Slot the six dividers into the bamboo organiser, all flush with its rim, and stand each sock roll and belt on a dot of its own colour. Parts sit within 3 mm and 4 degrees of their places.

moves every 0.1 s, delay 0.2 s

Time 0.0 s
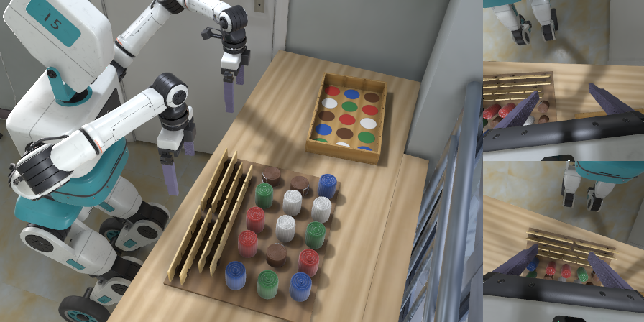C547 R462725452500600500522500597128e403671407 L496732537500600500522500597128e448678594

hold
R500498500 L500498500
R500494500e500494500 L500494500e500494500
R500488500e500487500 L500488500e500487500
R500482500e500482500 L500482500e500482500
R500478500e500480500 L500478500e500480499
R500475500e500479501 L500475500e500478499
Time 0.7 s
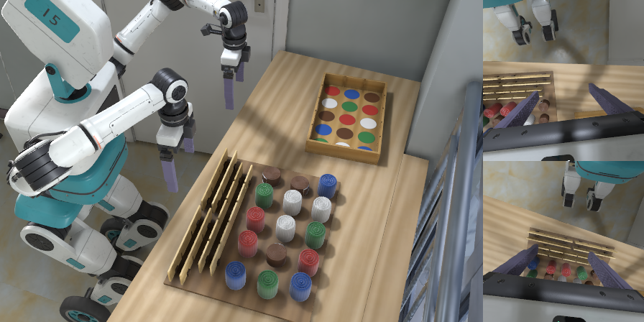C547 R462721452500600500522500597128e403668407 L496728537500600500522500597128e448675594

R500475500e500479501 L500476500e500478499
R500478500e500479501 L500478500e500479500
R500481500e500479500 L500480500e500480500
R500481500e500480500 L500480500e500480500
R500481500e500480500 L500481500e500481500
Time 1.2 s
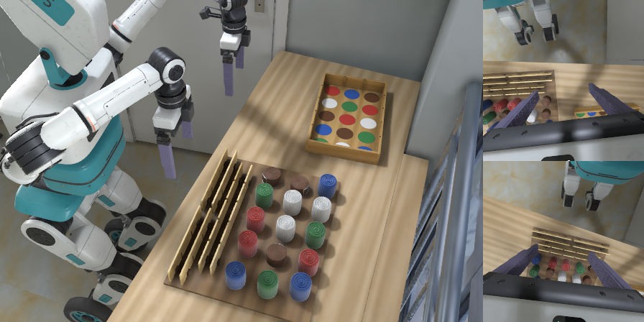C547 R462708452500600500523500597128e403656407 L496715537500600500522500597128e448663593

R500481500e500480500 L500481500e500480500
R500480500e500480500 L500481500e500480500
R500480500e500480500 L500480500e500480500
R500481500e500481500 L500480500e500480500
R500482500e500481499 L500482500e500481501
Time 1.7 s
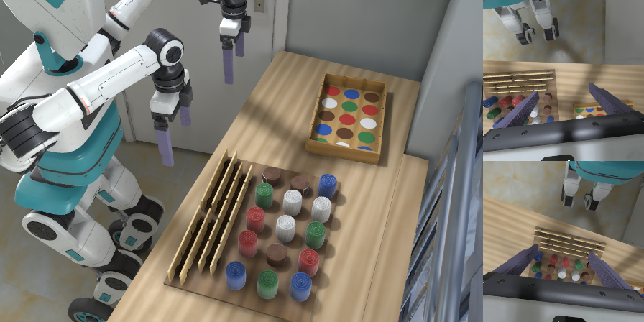C547 R462697452500600500523500597128e403645407 L496704537500600500522500597128e448652593

R500481500e500480499 L500481500e500481501
R500479500e500480500 L500480500e500480500
R500480500e500480500 L500480500e500480500
R500484500e500481499 L500484500e500481501
R500490500e500485498 L500490500e501485502
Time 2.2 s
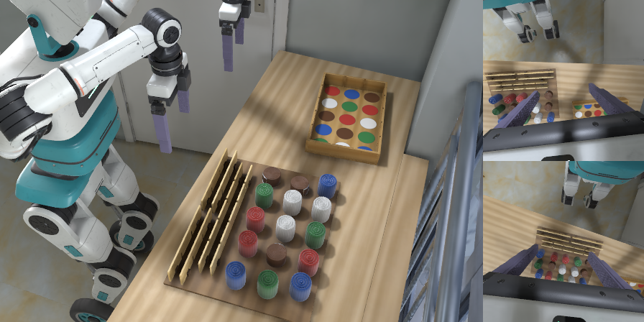C547 R462686452500600500523500597128e403634407 L496693537500600500522500597128e448641593

hold
hold
hold
hold
hold
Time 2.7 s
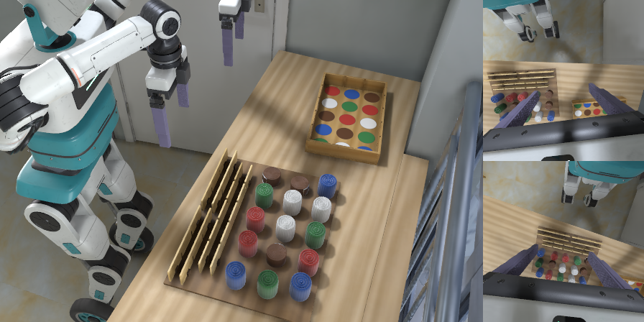C547 R462683452500600500523500597128e404628407 L496690537500600500522500597128e449635594

hold
B500500505
B500500515
B500500525
L500500502 B500500535
R500500501 B500500544
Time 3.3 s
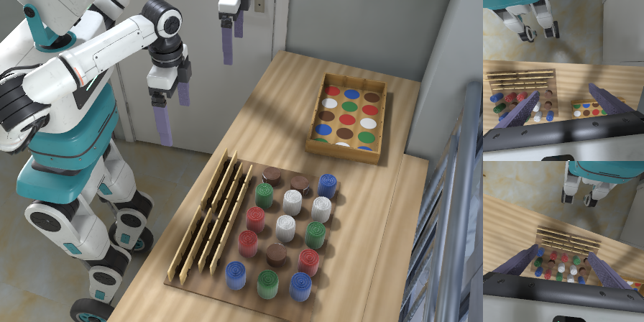C547 R463683454500600500521500598128e405628407 L495690539500600500520500598128e447635595

B500500553
R500500501 B500500560
L500500501 B500500566
R500499501 B500500571
B500500575
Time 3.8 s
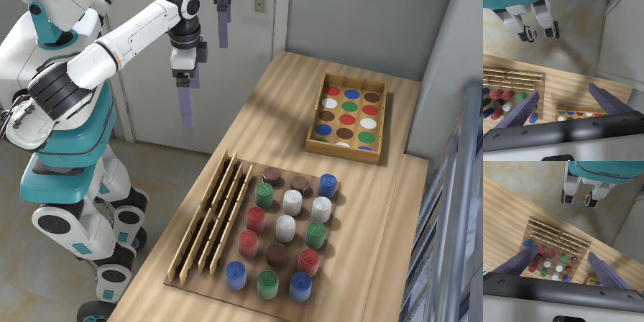C547 R472683472500600500503500600128e423628416 L488690562500600500503500600128e430635608

R500500501 B500500578
L499499500 B500500579
B500500578
B500500576
L500500500 B500500573
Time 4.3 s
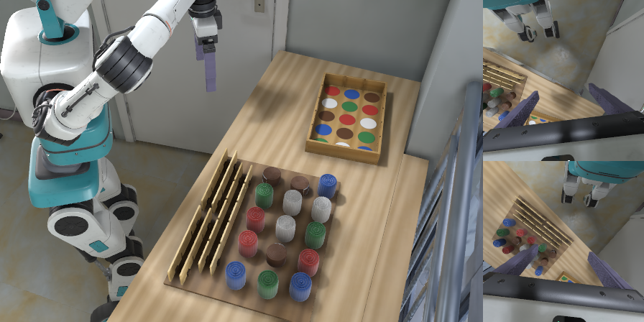C547 R478683504500600500474500597128e448628436 L468690594500600500474500597128e399635622

B500500569
B500500563
B500500556
B500500548
R501500499 L501500499 B500500539
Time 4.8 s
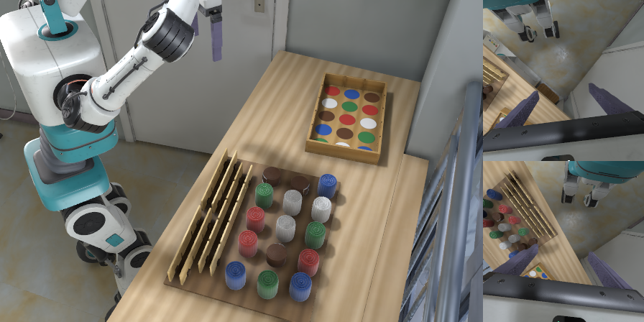C547 R476683534500600500449500586128e465628460 L441690618500600500449500586128e367636626

B500500530
B500500520
R500500499 B500500509
L501500499 B504500502
B513500500
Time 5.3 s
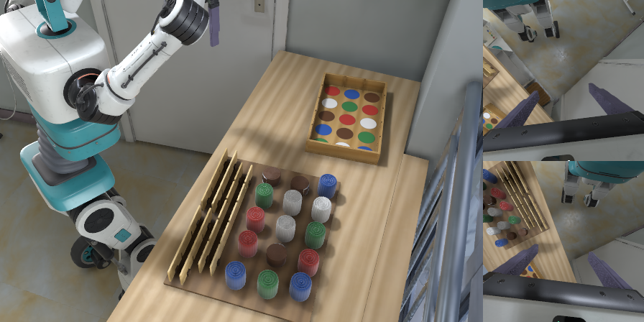C547 R471683548500600500437500578128e471628474 L426690627500600500437500578128e351635625

B525500500
B537500500
R502501501 L502501502 B547500500
B554500500
B560500500
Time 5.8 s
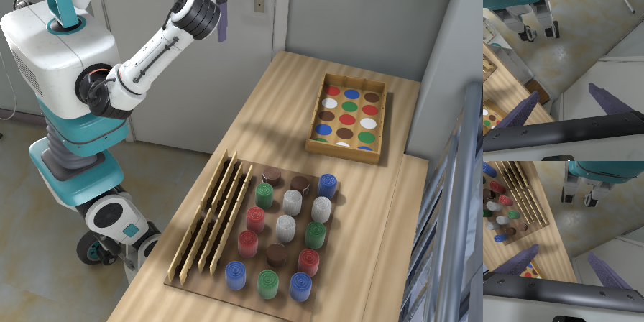C547 R479683555500600500437500578128e479628480 L433689633500600500437500578128e359635631

B563500500
B564500499
B563500499
B559500500
B553500500
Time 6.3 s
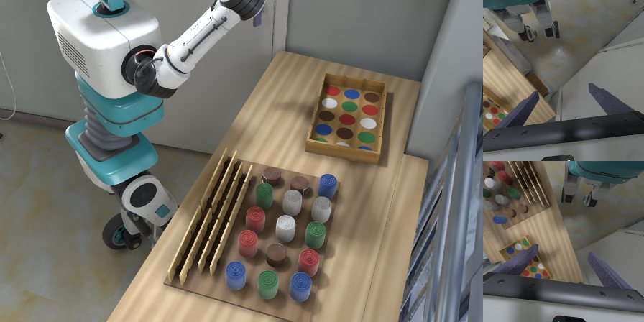C547 R505683575500600500437500578128e504628501 L459690654500600500437500578128e385635652

B545500500
B535500500
B524500500
B513500500
B504500499
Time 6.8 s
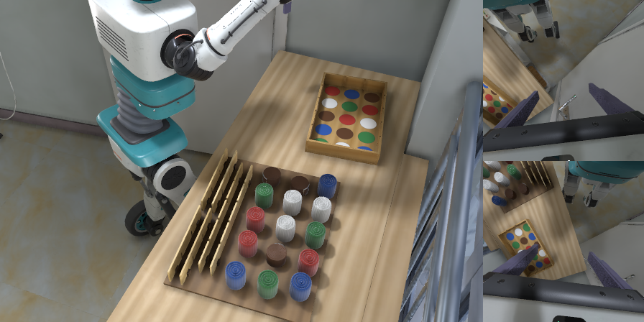C547 R526683593500600500437500578128e526628518 L481690671500600500437500578128e407635669

B499500495
B499500489
B500500483
B501500478
B501500473
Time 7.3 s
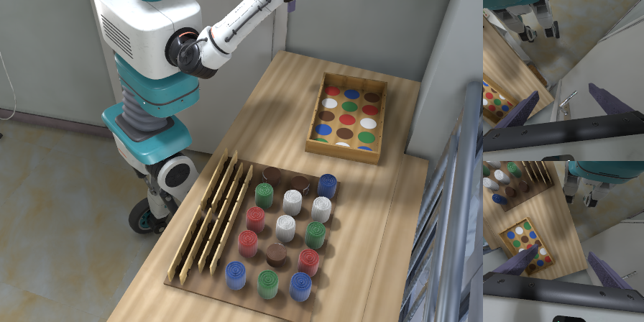C547 R529683592500600500439500579128e527628518 L484689672500600500439500579128e411635671

B501500467
L501500499 B500500462
R501500499 B500500457
B500500452
B500500447
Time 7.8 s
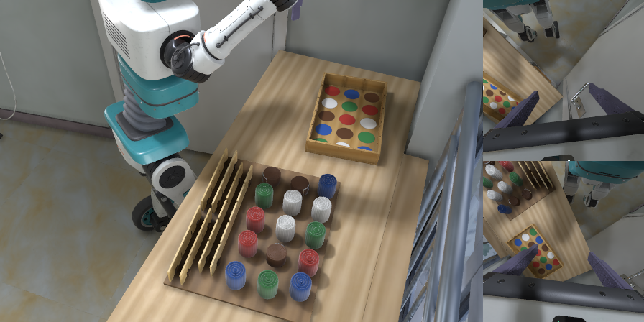C547 R533683581500600500448500585128e523628507 L498690665500600500448500585128e424635672

B500500443
B500500439
B500500436
B500500432
B500500429
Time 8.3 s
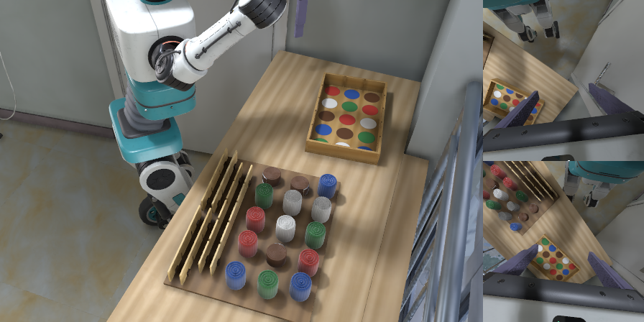C547 R536683558500600500467500594128e511628488 L519690647500600500467500594128e448635670

B500500426
B500500423
B500500421
R499500499 L500500499 B500500419
B500500418
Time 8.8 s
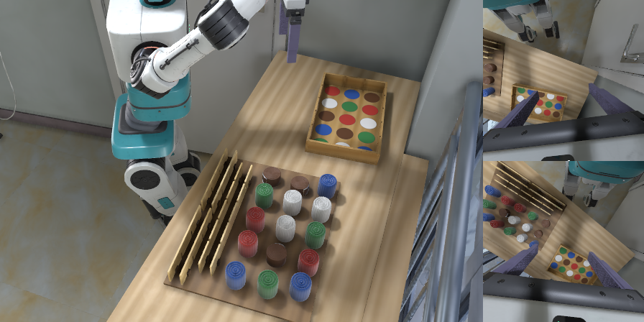C547 R532683527500600500494500600128e489628467 L540690618500600500494500600128e479635659

B500500416
R500500500 B500500416
B500500416
B500500416
B500500416
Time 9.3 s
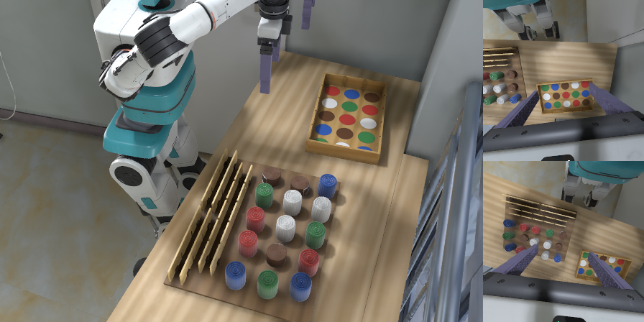C547 R517683495500600500526500597128e457628451 L554690578500600500525500597128e509635637

B500500416
B500500418
B500500420
B500500422
B500500423
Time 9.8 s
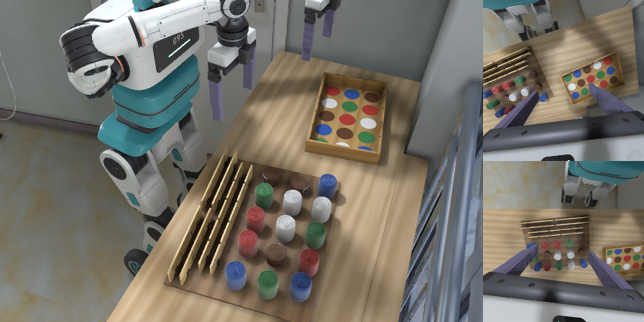C547 R493683469500600500555500584128e422628447 L554690536500600500555500584128e530635606

B500500426
B500500429
B500500433
B500500436
L501500500 B500500440
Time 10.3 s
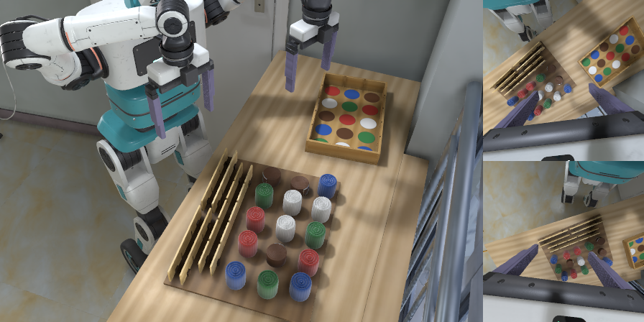C547 R465683453500600500577500564128e391628452 L543690500500600500577500564128e540635574

R501500500 B500500444
B500500449
L500500501 B500500454
B500500458
B500500463
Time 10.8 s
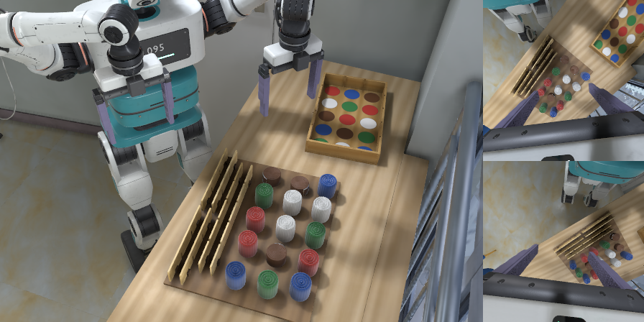C547 R442683447500600500589500545128e369628462 L528690475500600500589500546128e541635548

B500500468
L501500500 B500500474
B500500479
B500500485
R501500500 L501500501 B500500491
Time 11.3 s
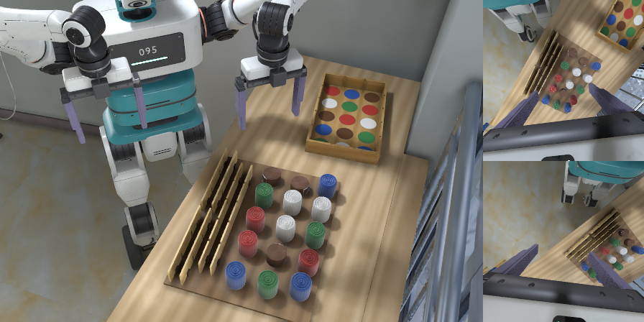C547 R427683446500600500594500533128e357628471 L516690462500600500594500533128e539635532

B500500496
hold
hold
hold
R491492512 L499504500500496500460
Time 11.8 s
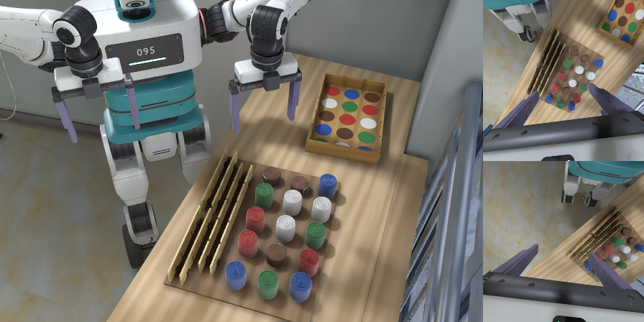C547 R423683446500600500595500530128e355628473 L514690460500600500595500530128e539636529

R482483523500501500500 L498509500500492500460
R478479528 L496513500500488500460
R480481526500501500500e481494516 L495516500500484500500
R488489515 L495519499500482500460
L496520499500482500460
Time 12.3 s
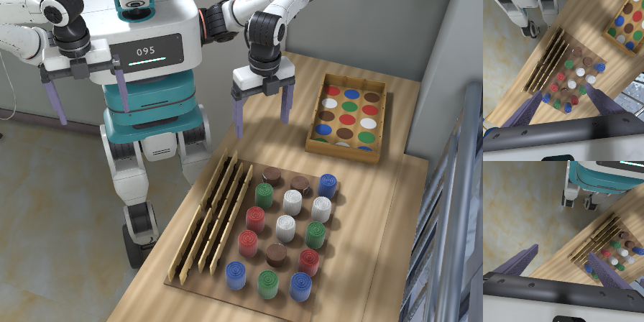C547 R416676455501600499596500529128e348627477 L512694459500600500590500544100e539636529

L496520499500482500460
L495520500500482500460e499499500
L494519500500482500460
R500500501 L495519500500482500462
L495520499500482501500e504508496
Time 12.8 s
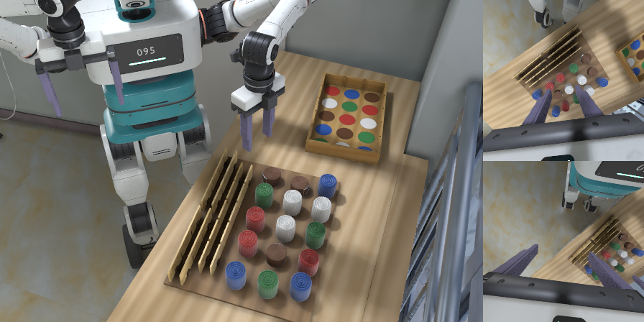C547 R414674457500600500596500528128e345626480 L510705459500600500569499572050e539637528

L495519499499482501500e506510496
L495519500500482500500
L495519499500482500500
L495520499500482500500
L495519500500481500500e504510495
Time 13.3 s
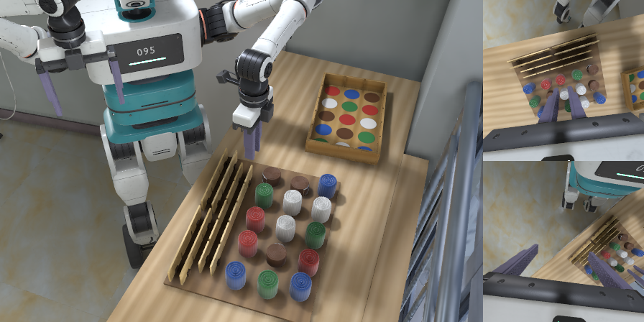C547 R414674458500600500596500529128e345626480 L507716459500600500541500591022e540639526

L495519500500481500500
L495520500499482500500
L495520499499482500500
L495519499500482500500e503511493
L496519499500482500500e503512493
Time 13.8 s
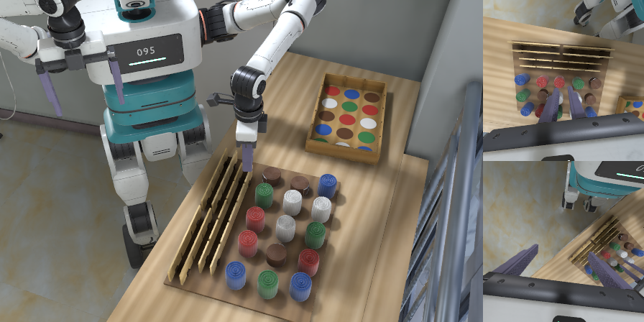C547 R414674458500600500596500529128e345626480 L504727459500600500506500600022e540643523

L496520500500482500500
L495519500500482500500
L494519499500482500500e500508493
L494520499500482500500e503513493
L495520499499482500500
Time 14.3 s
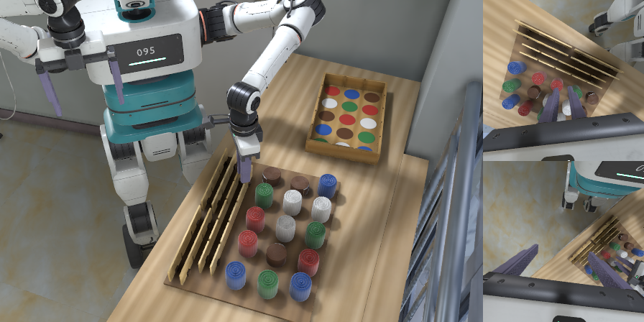C547 R414674458500600500596500529128e345626480 L501739458500600501468500595022e540648518

L496519500499481500500
L495519500500481501500e500509494
L495519500500482500500e502514493
L495520499500482500500
L495520499500482500500
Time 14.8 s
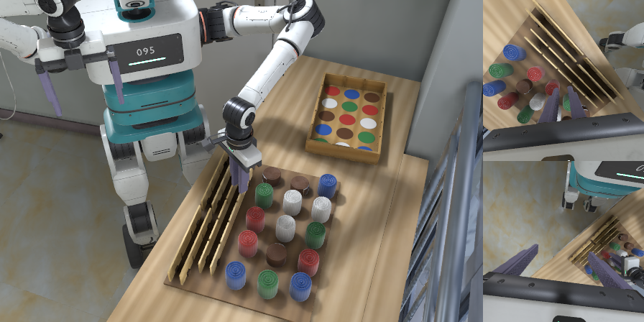C547 R414674458500600500596500529128e345626480 L499748458500600500440500580022e540652515

L495519499499482500500
L495519499499482500500e500513494
R500500500 L495519500500482500500e501516494
L496519500500482500500
L495518499500483500500
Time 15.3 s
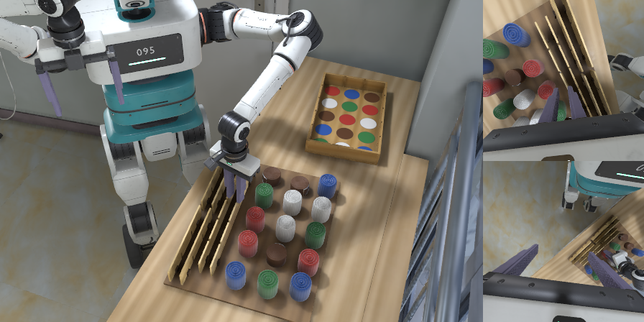C547 R414674458500600500596500528128e345626480 L496759458500600500416500554022e539658510

L496515500500486500500
L497510500499490500500
L499505500
L499502500500499500500
L500500500
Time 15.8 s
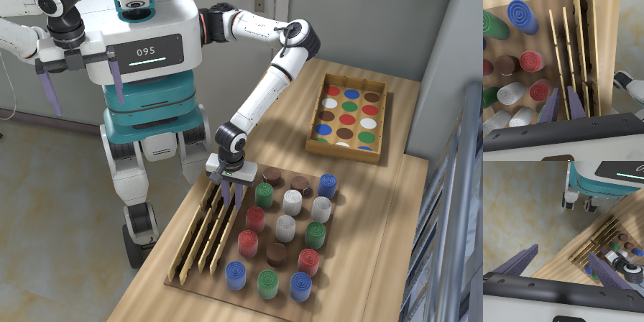C547 R414674458500600500596500529128e345626480 L494767458500600500405500531022e537663507

hold
hold
hold
L500508500
L501516500e503514498
L501522500e504522497
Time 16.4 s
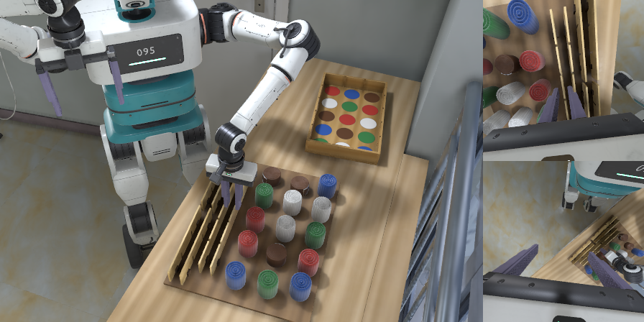C547 R414674458500600500596500529128e345626480 L494767458500600500405500531022e537663507

L501523499
L500522500
L500518500
L500510500
L500503500
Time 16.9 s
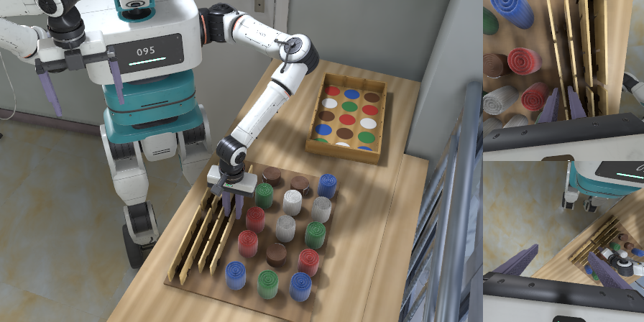C547 R414674458500600500596500528128e345626480 L494779458500600500405500531022e538672505

hold
hold
L500500500500500500478
hold
hold
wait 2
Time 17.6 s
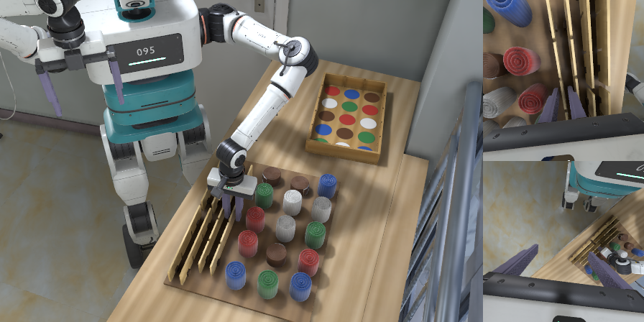C547 R414674458500600500596500528128e345626480 L494781458500600500405500531016e537673504

hold
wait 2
L500489500
L500477500
L500464499
L502456502
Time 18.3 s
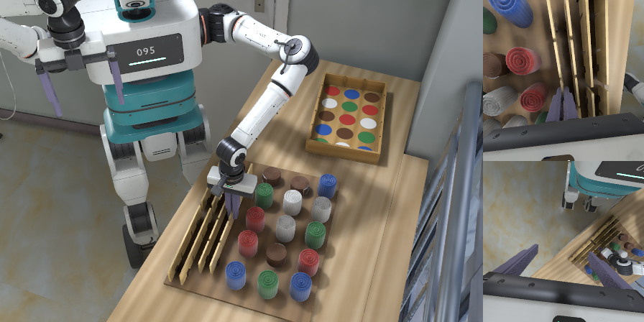C547 R414674458500600500596500529128e345626480 L494778458500600500405500531004e538672504

L511457510
L521465519e520480530
L531479527e524487536
L537491533e528497542
L539497535e531511547
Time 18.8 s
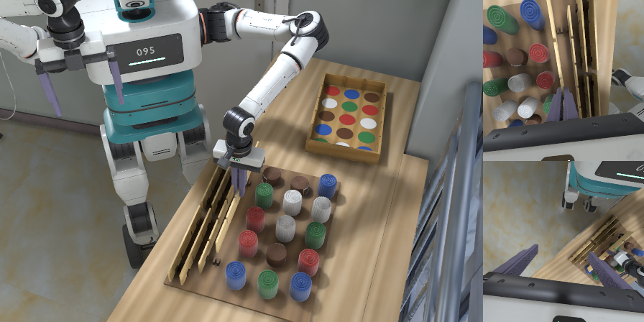C547 R414674458500600500596500529128e345626480 L501757463500600499405500531004e544661514

L539499535501499500500
L539501535e523519550
L539501536e519522553
L539500536
L538499535
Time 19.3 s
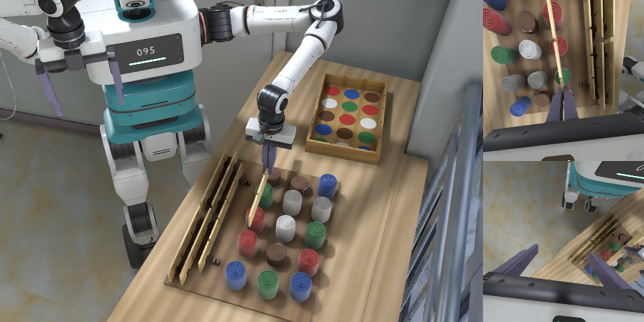C547 R414674458500600500596500528128e345626480 L522756482500600500405500530004e560666541

L538500536
L539501536
L539500536
L538500537501499499500
L538500537
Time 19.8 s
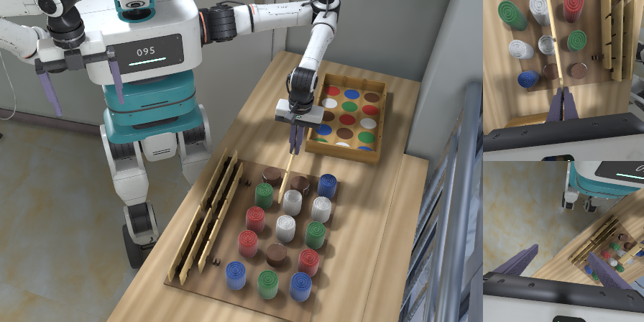C547 R414674458500600500596500529128e345626480 L543756502499600499405500530004e564679572

L539500536
L538500536
L538500537501499500500
L538500538
L538500538
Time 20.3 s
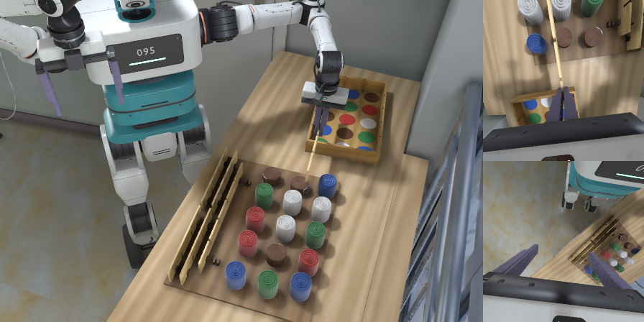C547 R414674458500600500596500528128e345626480 L564756522500600500404500529004e556691595

L538499537e486509519
L537499537e488510514
L537500537500499499500e490508511
L537500538e492502510
L536501538e495501506
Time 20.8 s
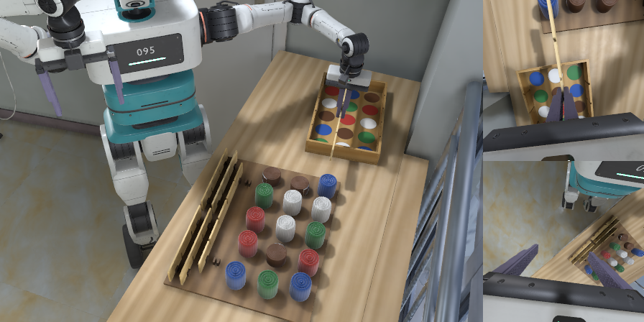C547 R414674458500600500596500529128e345626480 L584756543499600500404499529004e548697607

L536504537e497501503
L534510535e499498502
L530517532e501498500
L520521521e500503499
L510520509
